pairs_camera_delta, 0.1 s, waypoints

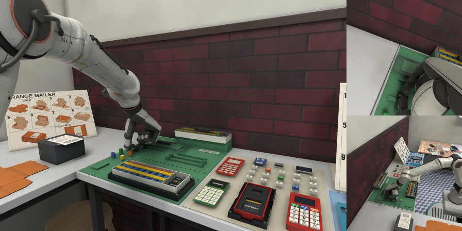R -148 137 858, -24 94 24, 64 -3 77, 0, tips 25 51 155, 26 81 156, 9 62 95, -14 58 85, -30 58 76. Base. Camera 309, -3 -98 -20

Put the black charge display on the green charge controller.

position x=+1 y=-11 z=-4 rotation rx=+0.0 ry=-0.3 rz=-0.2 thumb thumb_x=+1 thumb_y=+5 thumb_z=-3 index index_x=+1 index_y=-6 index_z=-3 middle middle_x=+0 middle_y=+0 middle_z=-4 ring ring_x=+0 ring_y=+1 ring_z=-4 little little_x=+0 little_y=+1 little_z=-2 | base forward=+0 left=+0 turn_left=+0.0
